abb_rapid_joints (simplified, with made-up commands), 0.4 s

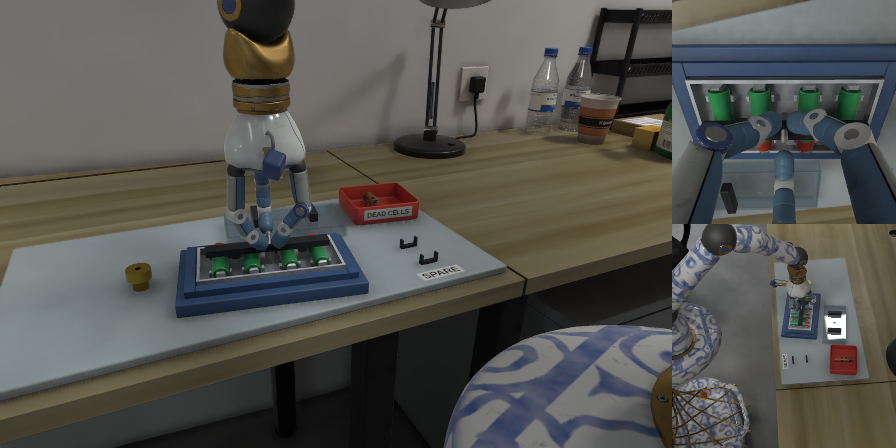R joints 7 37 14 100 -13 44 -21, 540 23 77, 1 -1 -100, 83 55 0, 21, tips 0 -11 147, 10 5 147, -28 16 146. Torso joints 520. Base. Camera 92 300 326, 69 -59 -41, -64 -76 1
MoveAbsJ [7.5,37.4,14.0,100.0,-12.9,43.7,-20.5], v10, fine, tool0;
g_MoveTo 20.6;
Set_thumb [0.0,-10.9,147.1];
Set_index [10.3,5.5,146.8];
Set_middle [-27.9,16.4,145.9];
Set_torso [519.8];
Set_base [0.0,0.0,0.0];

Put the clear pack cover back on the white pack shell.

MoveAbsJ [12.1,39.2,18.5,91.3,-15.0,51.7,-37.9], v150, fine, tool0;
g_MoveTo 21.4;
Set_thumb [0.0,-11.9,147.1];
Set_index [10.3,6.4,147.0];
Set_middle [-27.9,16.4,147.0];
Set_base [0.1,0.0,0.0];
